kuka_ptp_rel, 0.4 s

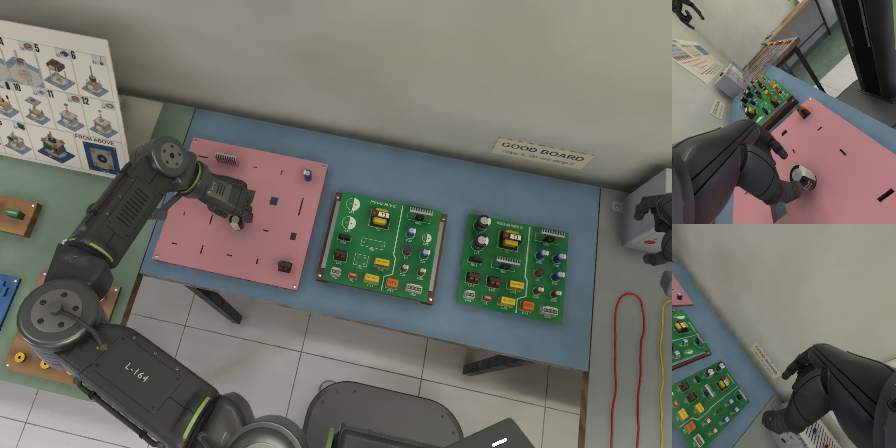R joints 153 59 -122 121 103 -69 44, 439 -199 357, 0 0 -100, 97 26 0, 29, tips 13 10 104, 12 68 105, 6 37 63, -8 34 56, -18 32 50. L joints 94 76 -112 83 132 -73 -96, 438 404 64, 0 -1 -100, 0 100 -1, 20, tips 12 -17 105, 12 -62 105, 6 -36 62, -8 -34 56, -18 -33 50. Torso joints 669. Base. Camera 152 145 1009, 31 7 -95, 22 -98 0

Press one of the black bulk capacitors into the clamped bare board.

L: PTP_REL {A1 -0.23, A2 -0.08, A3 0.18, A4 -0.16, A5 0.03, A6 -0.01, A7 -0.09}
L: GRIP(19.9)
